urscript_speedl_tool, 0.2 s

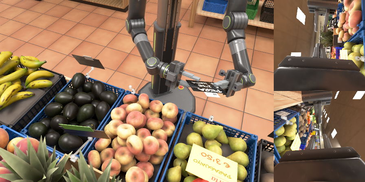R 226 599 562, 79 -8 -60, 17 -92 35, 26. L 310 609 552, -84 -32 -44, -17 92 -35, 1. Camera 880, -2 75 66, 100 2 0

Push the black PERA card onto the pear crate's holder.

speedl(in_tool([-0.039, 0.028, -0.013, -0.22, 0.62, -0.14]), a=5) # right
rq_move(195) # right
speedl(in_tool([-0.004, -0.034, 0.029, -0.01, 0.41, 0.24]), a=5) # left
rq_move(255) # left
